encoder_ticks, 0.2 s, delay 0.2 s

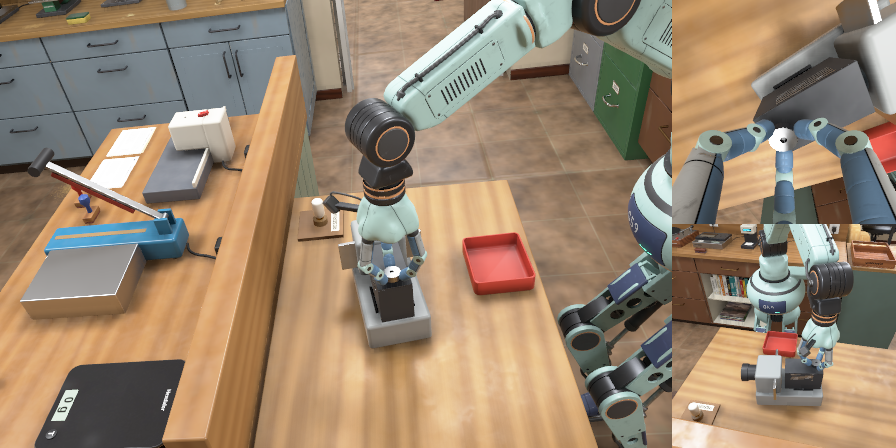R joints -21 40 65 -4 66 168, 569 213 955, 1 -1 -100, -83 -55 0, 23, tips 0 -19 148, 17 10 147, -17 10 147. Torso joints 245. Base. Camera 603 901 1594, 5 -79 -61, -99 4 -13
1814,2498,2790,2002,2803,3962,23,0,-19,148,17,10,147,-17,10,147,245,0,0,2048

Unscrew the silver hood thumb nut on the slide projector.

1814,2497,2795,2002,2800,3963,5,0,-4,138,-1,-1,135,1,-1,135,245,0,0,2048
